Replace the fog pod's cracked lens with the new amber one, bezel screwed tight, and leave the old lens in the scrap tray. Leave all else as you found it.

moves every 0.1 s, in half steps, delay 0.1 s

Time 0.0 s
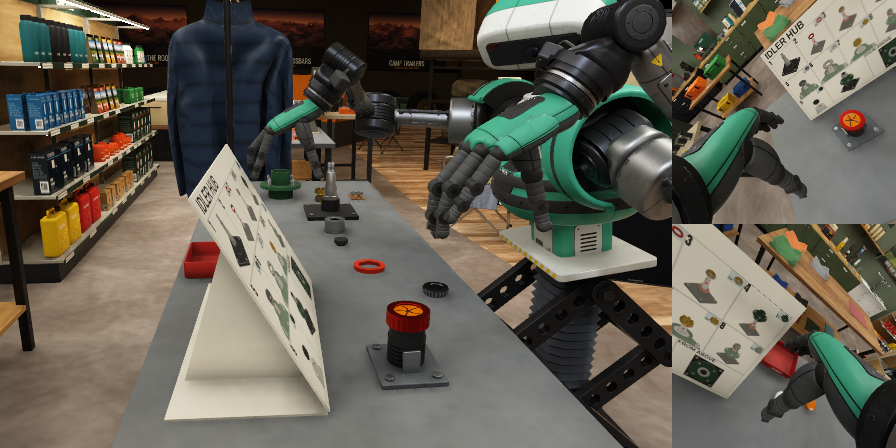C516 R479543508499600500401499489096t515488623i521606624m504606625r487607622l472604602e525524589 L542536396501600500599499511096t515512623i521394624m504394625r487393622l472396602e627544399

hold
B498503501
B493511504
B487519508
B484524510
B484524510
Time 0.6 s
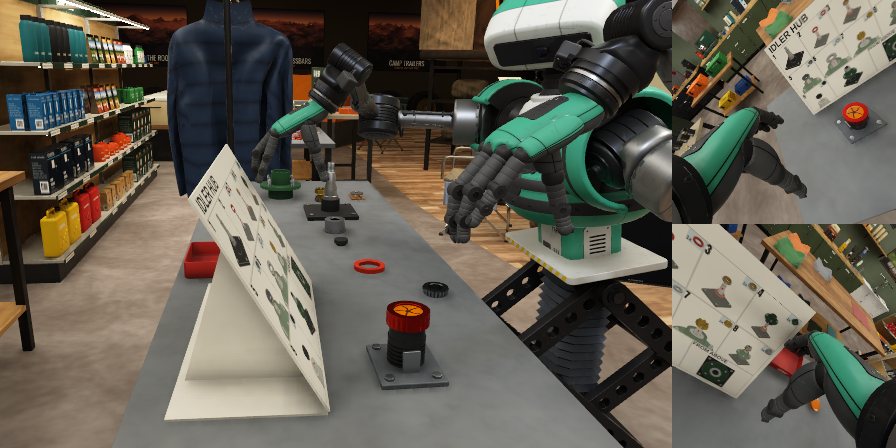C516 R483544501499600500401499488096t515488623i521606624m504606625r487607622l472604602e527524584 L548536390501600500599499512096t515512623i521394624m504394625r487393622l472396602e632544395

B488519508
B494510504
hold
hold
hold
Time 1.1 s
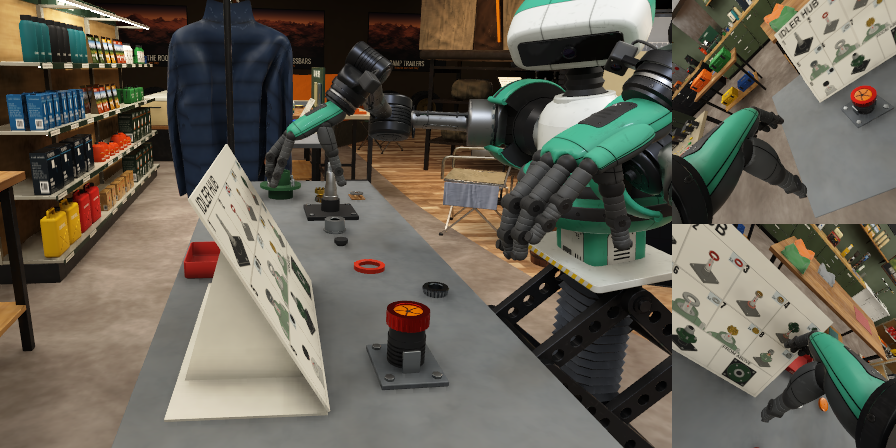C516 R489543492499600500401499486096t515488623i521606624m504606625r487607622l472604602e532524574 L556536382501600500599499514096t515512623i521394624m504394625r487393622l472396602e641544389

L504500497
hold
hold
hold
hold
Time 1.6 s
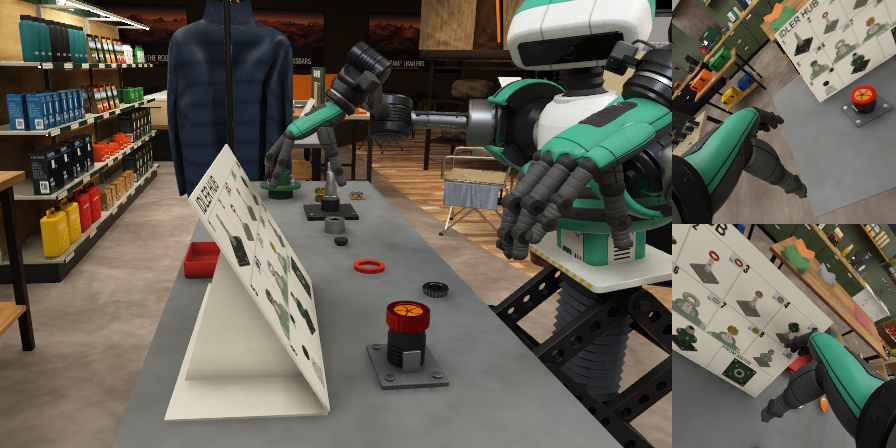C516 R489543492499600500401499486096t515488623i521606624m504606625r487607622l472604602e532524574 L556536382501600500599499514096t515512623i521394624m504394625r487393622l472396602e641544389

hold
hold
Le490510501
Le482518500
Le476522501
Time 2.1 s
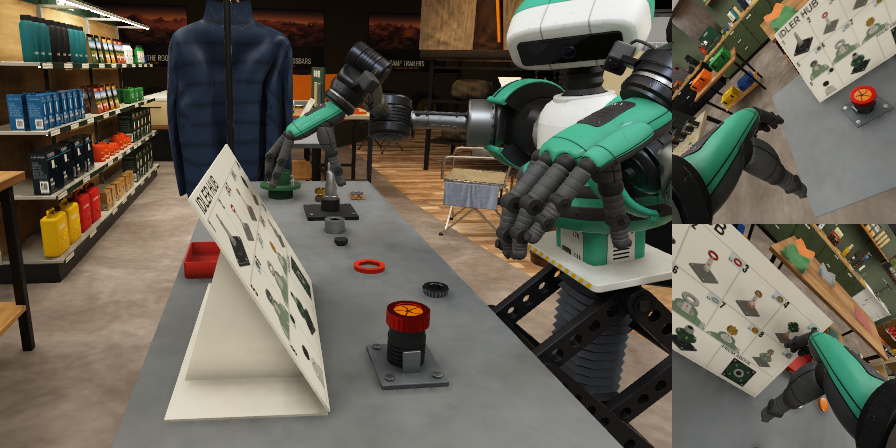C516 R489543492499600500401499486096t515488623i521606624m504606625r487607622l472604602e532524574 L556536382501600500599499514096t515512623i521394624m504394625r487393622l472396602e640545389

Le469528502
Le469524502
Le469524502
L502500500e467524504
Le465524506
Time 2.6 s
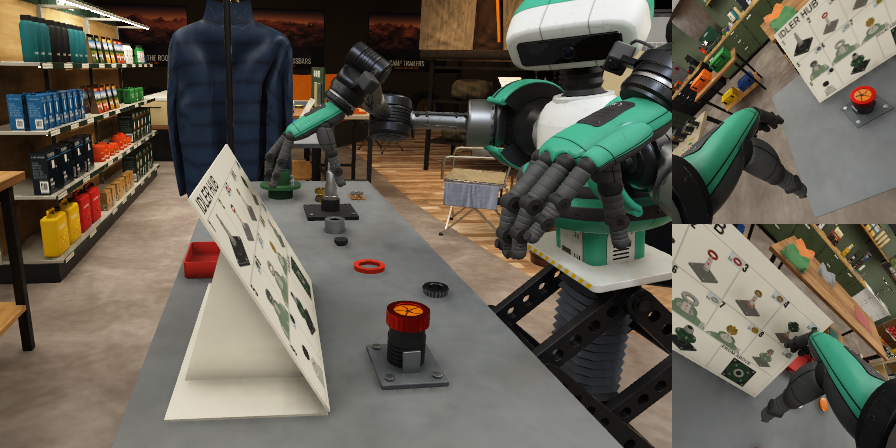C516 R489543492499600500401499486096t515488623i521606624m504606625r487607622l472604602e532524574 L556536382501600500599499514096t515512623i521394624m504394625r487393622l472396602e632552389

Le463524508
L500500500e471518505
Le486506502
L500500500
hold
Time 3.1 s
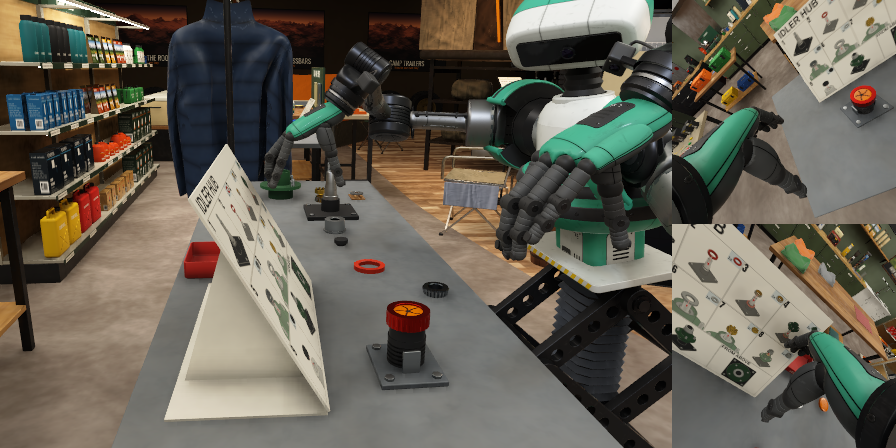C516 R489543492499600500401499486096t515488623i521606624m504606625r487607622l472604602e532524574 L556536382501600500599499514096t515512623i521394624m504394625r487393622l472396602e624557391

hold
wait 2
Ri501500500r500489501l500498501
Ri502500500m501500500r500458494l502476507
Ri502500500m502500500r502437467l506446496
Rm502500500r503450448l507440468
